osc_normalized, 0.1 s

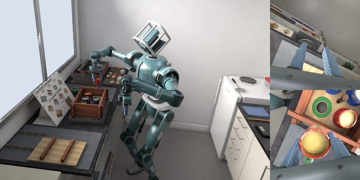R 347 -315 1034, -1 17 -99, 100 5 0, 56. L 448 302 1087, 0 0 -100, 37 93 0, 34. Base. Camera 1108 1330 1838, -52 -73 -44, -83 55 6

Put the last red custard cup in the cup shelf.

[0.090, 0.110, 0.034, 0.000, 0.000, 0.000, 0.16, 0.000, 0.000, 0.000, 0.000, 0.000, 0.000, 0.37, 0.000, 0.000, 0.000]
